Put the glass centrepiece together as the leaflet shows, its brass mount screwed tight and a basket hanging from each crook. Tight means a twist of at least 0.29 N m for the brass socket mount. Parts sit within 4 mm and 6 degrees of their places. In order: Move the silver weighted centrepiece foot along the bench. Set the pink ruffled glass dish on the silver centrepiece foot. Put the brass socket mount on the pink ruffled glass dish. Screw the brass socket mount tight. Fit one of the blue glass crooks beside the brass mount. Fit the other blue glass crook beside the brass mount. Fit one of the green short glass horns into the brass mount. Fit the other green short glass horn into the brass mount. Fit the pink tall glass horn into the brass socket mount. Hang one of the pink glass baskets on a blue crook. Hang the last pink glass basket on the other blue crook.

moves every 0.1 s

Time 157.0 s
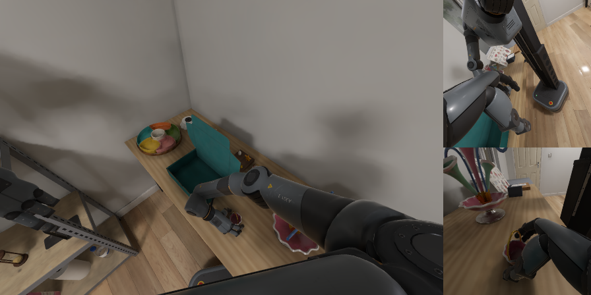C548 R516693309557574535552500415073t517501624i528592625m506592624r487541567e528596301 L393596281500600499404500529047t517497624i527411625m506456575r487460566e383517212 E490548

Rt500504500i500496500m500495500
Ri500496500m500495500
Rt500504500i500496500m500495500
Rt500504500i500496500m500495500
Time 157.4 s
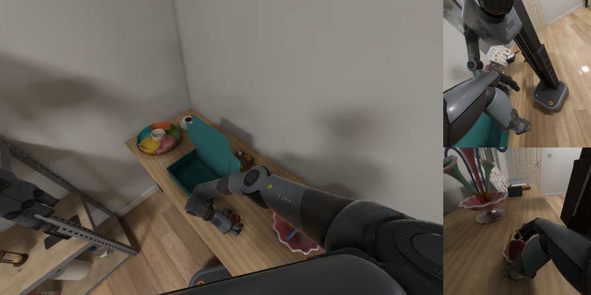C548 R516693309557574535552500415064t517506624i527587625m506586625r487541567e528596301 L393596281500600499404500529047t517497624i527411625m506456575r487460566e383517212 E490548

Rt500504500i500496500m500495500
Rt500504500i500495500m500495500
Rt500504500i500495500m500495500
Rt500504500i500495500m500495500
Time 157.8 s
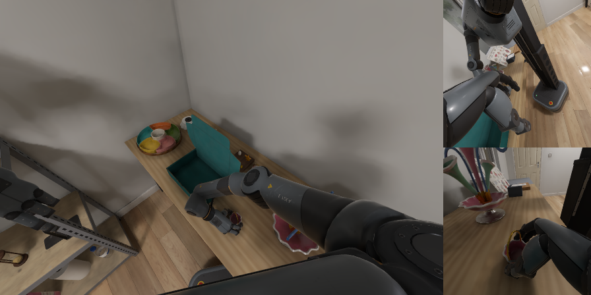C548 R516693309557574535552500415053t517510624i527581625m506580625r487541567e528596301 L393596281500600499404500529047t517497624i527411625m506456575r487460566e383517212 E490548

Rt500504500i500495500m500495500
Rt500504500i500495500m500495500
Rt500504500i500495500m500499500
Rt500500499i500499500
